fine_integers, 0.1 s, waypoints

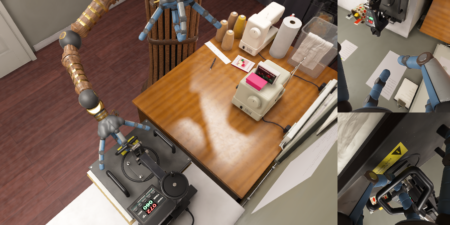R 875 -286 1079, 55 50 -67, 50 44 74, 0, tips 0 -8 176, 136 0 166, 0 3 175, -137 0 164. L 626 -30 1503, 74 11 -67, -66 -10 -74, 32, tips 0 26 179, 146 0 157, 0 -26 179, -146 0 157. Camera 1350 -126 2146, -52 3 -85, 7 100 0
87496,-28622,107855,10699,23763,10579,0,0,-824,17626,13563,2,16617,-6,321,17497,-13745,2,16418,62591,-3002,150300,-18289,15776,-7028,3197,0,2585,17873,14621,1,15741,1,-2571,17899,-14632,0,15728

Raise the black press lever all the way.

87213,-29032,108406,10707,23720,10564,0,0,1129,16221,13016,2,17027,5,-2233,15487,-13113,2,16889,62409,-3061,150337,-18289,15747,-7015,3164,0,2636,17930,14518,1,15810,1,-2537,17897,-14643,0,15756
